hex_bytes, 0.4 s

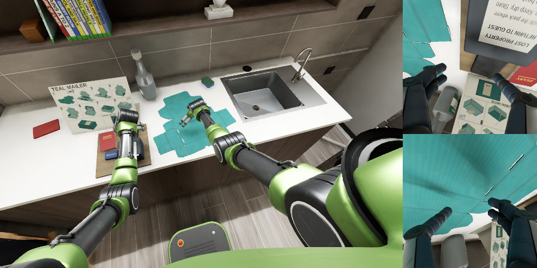R -98 843 658, -50 86 7, -44 -19 -88, 66, tips 0 -42 145, 12 41 146, -12 41 146. L -380 781 532, 1 90 44, -94 16 -31, 85, tips 0 52 146, 12 -50 147, -12 -50 147. Base. Camera 1811, 0 84 55, 100 0 0

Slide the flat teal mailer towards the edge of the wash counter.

80C7EF7FB80080080079E8008008008008008008008008007FE7E68038008008005218008008008008008008008008008F7265815
